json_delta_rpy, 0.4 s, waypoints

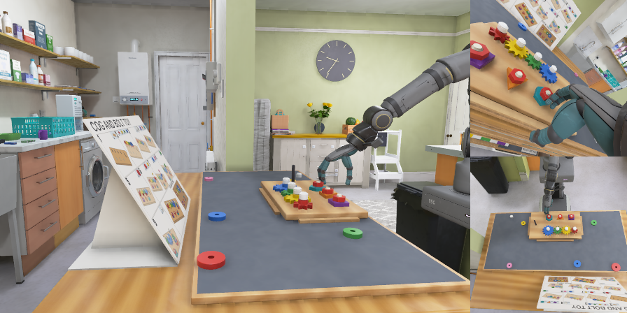R 523 -6 58, 0 0 -100, 94 -34 0, 54, tips 13 6 104, 17 72 106, 3 73 106. Base. Camera 913 880 265, -10 -98 -14, -100 10 1

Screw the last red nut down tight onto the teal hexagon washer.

{"arm": {"position": {"x": 17.1, "y": 37.6, "z": -1.0}, "rotation": {"roll": -0.1, "pitch": 0.1, "yaw": 0.1}, "grip": 0.68, "thumb": {"thumb_x": 0.6, "thumb_y": -0.6, "thumb_z": -0.1}, "index": {"index_x": 0.5, "index_y": -0.1, "index_z": -1.0}, "middle": {"middle_x": -0.4, "middle_y": -0.4, "middle_z": -0.4}}, "base": {"forward": 0.2, "left": -0.1, "turn_left": 0.0}}
